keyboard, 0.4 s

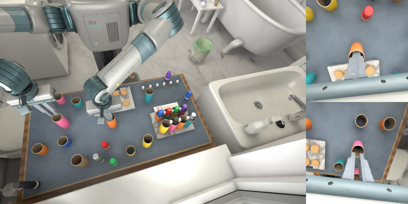R -368 624 262, 0 100 1, -96 0 -29, 11. L -134 679 265, 0 100 0, -96 0 -28, 0. Base. Camera 778, 10 88 47, 99 -11 0

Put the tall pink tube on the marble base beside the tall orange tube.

R> d1 f6 s1 x11 L> a1 z17
